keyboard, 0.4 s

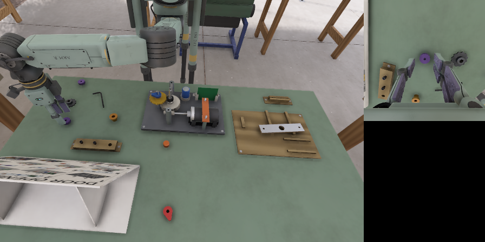R -408 522 409, 1 100 0, -30 1 95, 45. Base. Camera 1411, 3 80 60, 100 -4 0

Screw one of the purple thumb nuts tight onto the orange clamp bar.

> f23 w1 j1
